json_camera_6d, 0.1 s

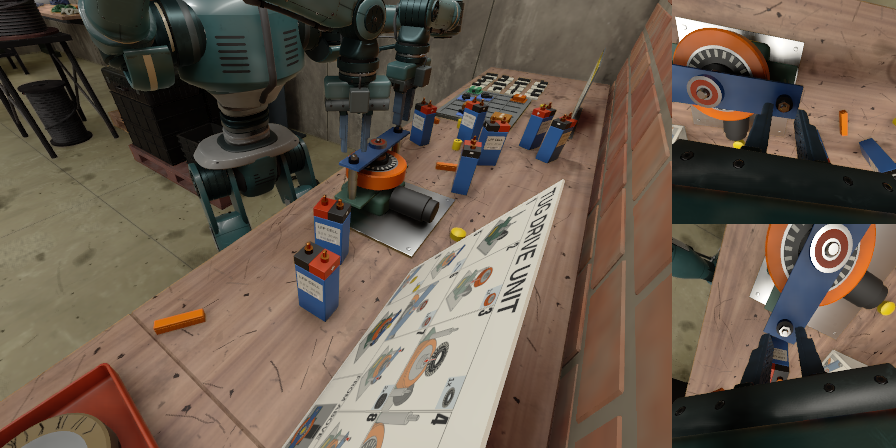R 35 -155 602, -1 77 64, 100 -4 6, 27. L 153 -250 723, -2 77 64, 64 -48 60, 26. Base. Camera 1315, 1 -77 -64
{"right": {"position": [0.035, -0.155, 0.602], "rotation": [-0.069, -0.637, 0.768, 0.998, -0.036, 0.059], "gripper": 0.027}, "left": {"position": [0.153, -0.250, 0.723], "rotation": [-0.770, -0.418, 0.482, 0.637, -0.484, 0.600], "gripper": 0.026}, "base": [0.000, 0.000, 0.000]}

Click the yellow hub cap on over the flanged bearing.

{"right": {"position": [0.020, -0.158, 0.577], "rotation": [-0.069, -0.637, 0.768, 0.998, -0.036, 0.060], "gripper": 0.027}, "left": {"position": [0.162, -0.252, 0.700], "rotation": [-0.770, -0.418, 0.481, 0.638, -0.484, 0.599], "gripper": 0.046}, "base": [0.000, 0.000, 0.000]}
